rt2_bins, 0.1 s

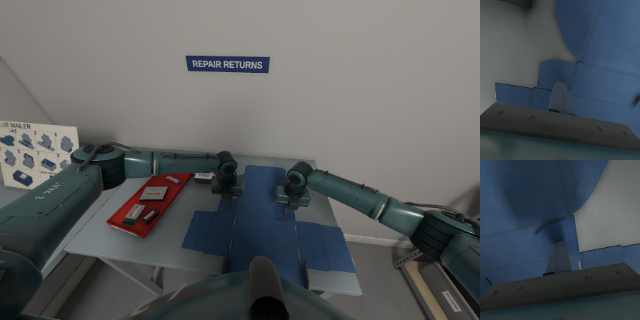R 483 -130 20, 1 1 -100, -1 -100 -1, 0. L 486 97 38, 1 -1 -100, -2 -100 1, 0. Base. Head 7 40. Camera 111 10 579, 76 9 -64, 12 -99 0

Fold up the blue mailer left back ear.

0 128 128 128 128 128 128 254 128 143 123 128 128 128 254 128 128 128 128 128
